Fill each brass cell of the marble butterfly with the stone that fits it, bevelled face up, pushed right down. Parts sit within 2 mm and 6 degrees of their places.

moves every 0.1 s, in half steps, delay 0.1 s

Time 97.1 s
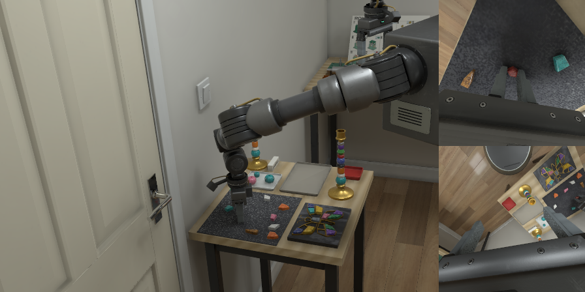C525 R608629663500600500422500437110e651547707 L494745632500600500498500600018e500641583

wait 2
L500484500
L502466499502502499500
L510458499502516499500
L521462495500532500500
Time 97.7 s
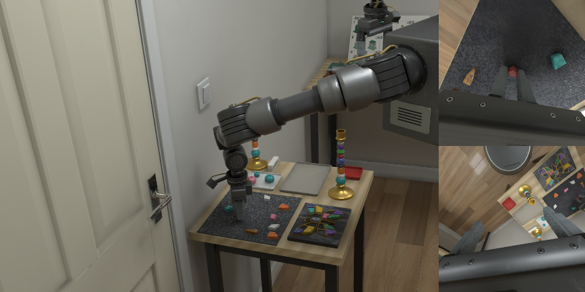C525 R607629663500600500422500437110e651547708 L495740632500600501502499600018e498638580

L535472492500556500500e492472494
L546486492499578498500
L554492490500592500500
L557496488500598500500
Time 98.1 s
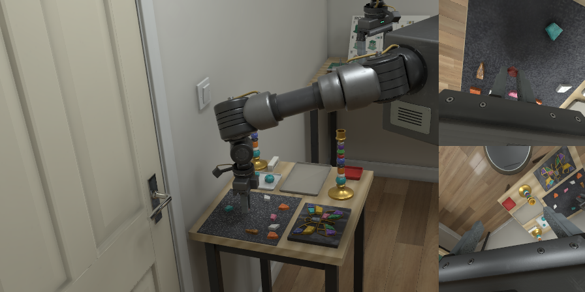C525 R608629663500600500422500438110e651547708 L502736631500600500545500589018e497633579

L559498488500598500500
L559500488500600500500
L559500488500598500500
L559500488499600498500e501490521
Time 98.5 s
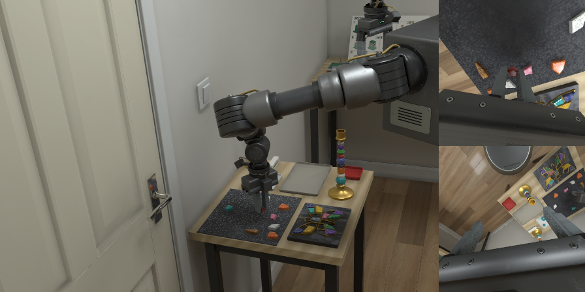C525 R608629663500600500422500437110e651547708 L515735628500600501593500536018e497633580

L559500488498600501500e501494521
L557500488500600500500e503498520
L559500488499600498500
L559498488499600498500
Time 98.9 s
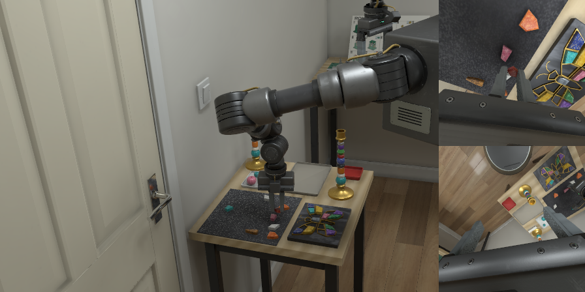C525 R608629663500600500422500438110e651547708 L527736625500600500593500463018e498632585

L559498488500598500500
L557500488500598500500
L555506489500594500500
L550512491500584500500
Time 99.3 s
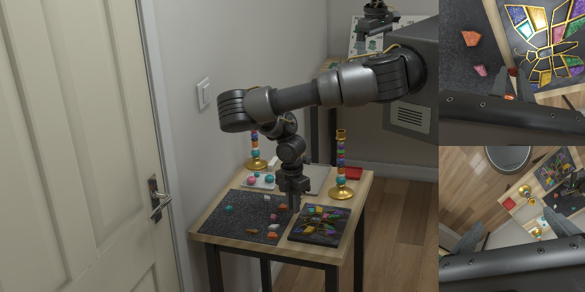C525 R608629663500600500422500437110e651547708 L540735623500600500545500411018e499634591

L540516492500564500500e511514530
L525516493500542500500
L512510498500520500500
hold
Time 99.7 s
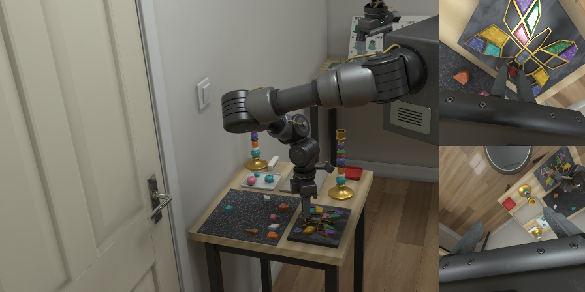C525 R608629663500600500422500437110e651547707 L547739621500600500504500400018e501637595

L500500500
L500500500500500500500
L500500500
hold
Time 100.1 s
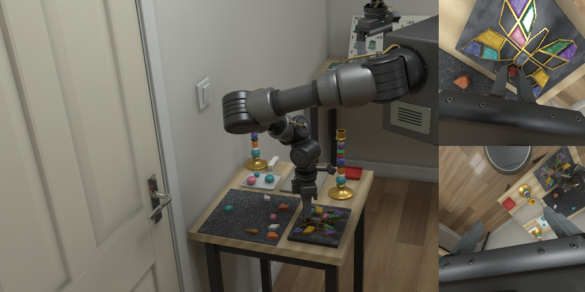C525 R608629663500600500422500437110e651547707 L547739621500600500503500400018e501637595

L500506500
L500510500
L500512500
L500512500
L500512500
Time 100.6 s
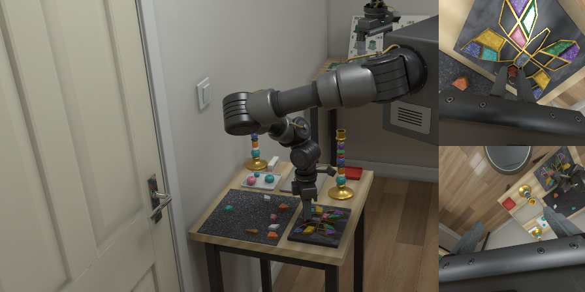C525 R608629663500600500422500437110e651547707 L547741621500600500503500400018e502638595

L500510500
L500506500
hold
hold
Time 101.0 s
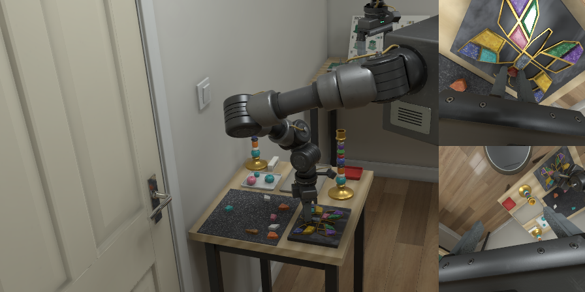C525 R608629663500600500422500437110e651547707 L547742621500600500503500400018e502639595

L500500500
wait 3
L500500500500500500515
hold
hold
